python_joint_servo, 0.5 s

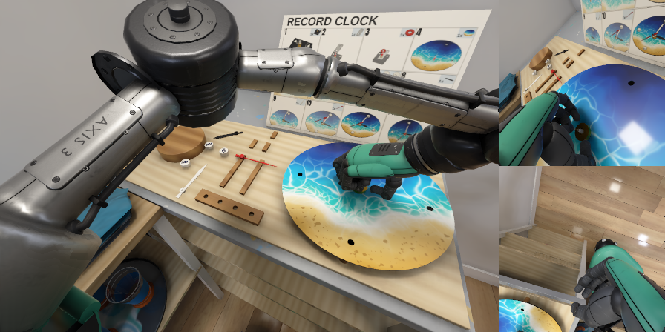R joints 127 124 -94 132 -66 91 -51, 338 -347 118, 40 82 -40, -16 -37 -92, 14, tips 15 32 125, 21 62 126, 4 62 126, -12 61 122, -28 64 109. L joints 119 -3 -106 82 90 -108 152, 492 -45 37, 1 -2 -100, -31 -95 1, 21, tips 17 -22 107, 17 -71 107, 6 -44 74, -10 -40 66, -22 -39 60. Torso joints 152. Base. Head 23 32. Camera 190 34 371, 63 33 -71, 38 -92 -10
right.servo_j([2.210, 2.167, -1.637, 2.310, -1.150, 1.586, -0.897])
right.gripper.move(0.014)
right.move_thumb(0.015, 0.032, 0.125)
right.move_index(0.021, 0.062, 0.126)
right.move_middle(0.004, 0.062, 0.126)
right.move_ring(-0.012, 0.061, 0.122)
right.move_little(-0.028, 0.064, 0.109)
left.servo_j([2.079, -0.057, -1.851, 1.427, 1.571, -1.885, 2.658])
left.gripper.move(0.021)
left.move_thumb(0.017, -0.022, 0.107)
left.move_index(0.017, -0.071, 0.107)
left.move_middle(0.006, -0.044, 0.074)
left.move_ring(-0.010, -0.040, 0.066)
left.move_little(-0.022, -0.039, 0.060)
torso.move(0.152)
base.move(0.000, 0.000, 0.000)
head.move(0.399, 0.559)

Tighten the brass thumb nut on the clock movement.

right.servo_j([2.212, 2.167, -1.633, 2.310, -1.146, 1.589, -0.895])
right.gripper.move(0.015)
right.move_index(0.021, 0.062, 0.125)
left.servo_j([2.154, -0.219, -2.055, 1.097, 2.051, -1.896, 3.008])
left.gripper.move(0.020)
left.move_thumb(0.017, -0.022, 0.106)
left.move_little(-0.021, -0.039, 0.060)
torso.move(0.150)
